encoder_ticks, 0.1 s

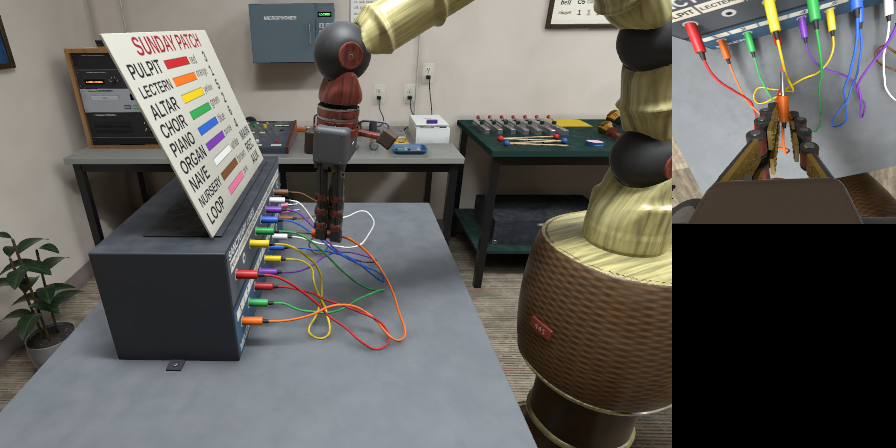R joints 2 16 23 79 -3 58 29, 674 -38 181, 7 -4 -100, -51 -86 0, 12. Torso joints 183. Base. Camera 860 596 494, -27 -87 -42, -95 30 -1
2076,2230,2310,2943,2017,2709,2384,12,183,0,0,2048

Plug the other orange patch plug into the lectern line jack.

2060,2294,2287,2873,2028,2732,2283,0,183,0,0,2048
